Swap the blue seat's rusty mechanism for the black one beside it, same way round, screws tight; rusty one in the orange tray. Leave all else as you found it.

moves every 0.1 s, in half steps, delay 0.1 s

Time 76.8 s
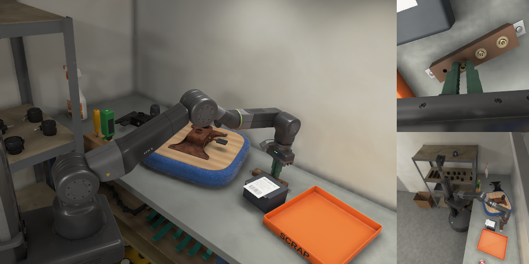C528 R598687513500600500456500590010e512606486

R499500498
hold
hold
R497504500
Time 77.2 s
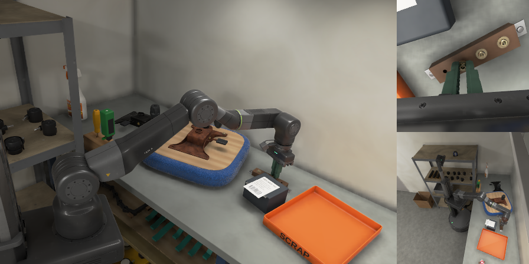C528 R598687513500600500456500590010e512607486

R497508500
R497510500
R497510500500500500505
hold
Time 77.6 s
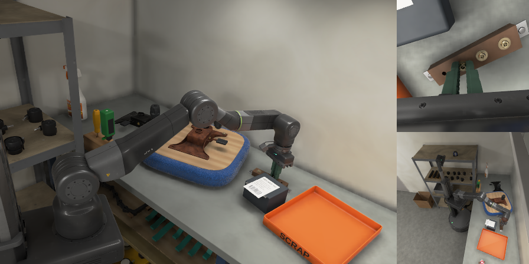C528 R598689514500600500456500590010e512607486

hold
hold
hold
hold
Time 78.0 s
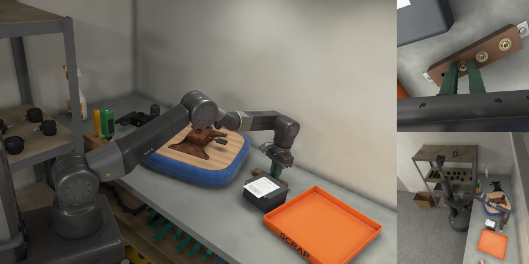C528 R598690514500600500456500590015e512608486

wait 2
R499492498
R497484500
R488474510
R478464524502496499500
R462458542500492500500
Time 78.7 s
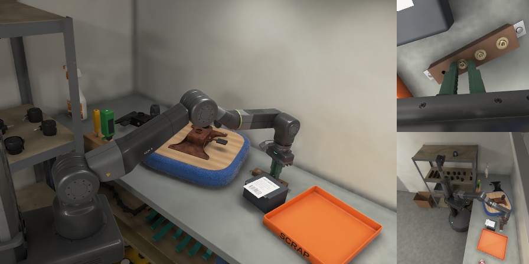C528 R597687514500600500456500590015e511606486

R452458558500490500500
R443462572500488500500
R437464577500488500500
R435468578500488500500
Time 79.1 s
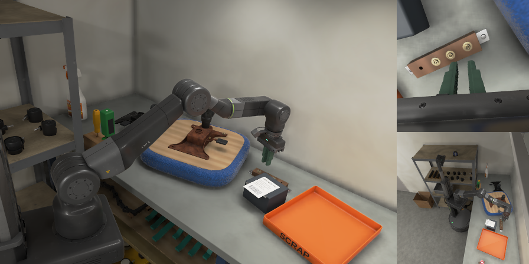C528 R588679526500600500449500586015e504599491

R435470578500488500500
R435472578501488502500
R435474578501486502500
R435476578500486500500
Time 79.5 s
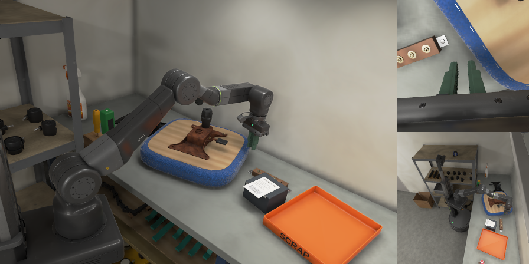C528 R574672544500600500442500581015e495594499

R434476580500488500500
R434476580500488500500
R437478577500486500500
R445490568501488502500
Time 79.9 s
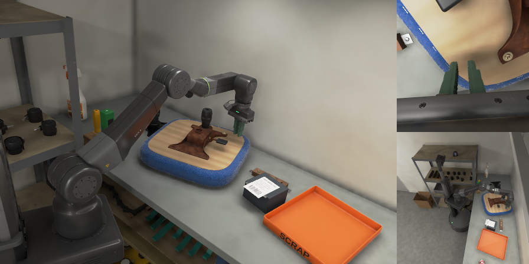C528 R558667564500600500433500574015e485593509

R453502556503490500500
R467518536
R480526520500496500500
R492524506
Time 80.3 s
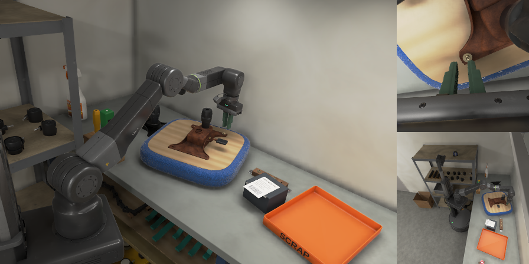C528 R550668575500600500428500570015e481595513

R497516503
R499506498
hold
R499498496
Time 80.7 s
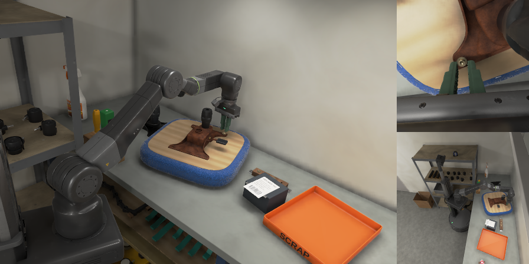C528 R549672576500600500428500569015e481597514

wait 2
R500502497
R502508496
R500514494
R499516496
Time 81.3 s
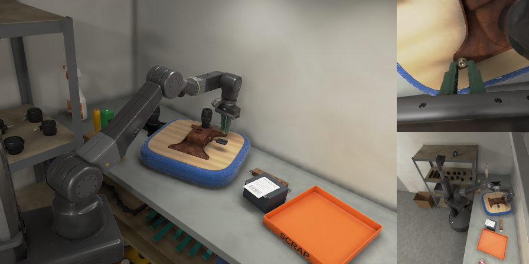C528 R549673576500600500428500569015e482597514

R500512497
R499508498
hold
hold
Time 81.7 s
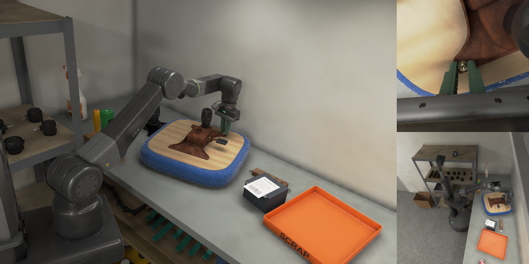C528 R549676576500600500428500569015e482598515

R499500496500500500493
hold
hold
hold
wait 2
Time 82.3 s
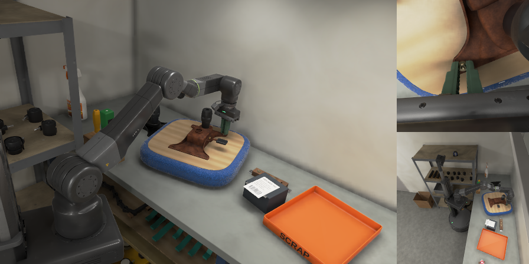C528 R549676576500600500428500569009e482598514

hold
R500500497500500500497
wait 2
R499496496
R499492496
R500482497
R500474497
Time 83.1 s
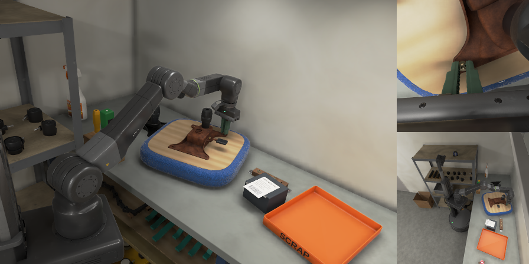C528 R549675576500600500428500569009e482598514

R500466494502500499500
R505460490503502497500
R518460477506504495500
R532470463509506489500
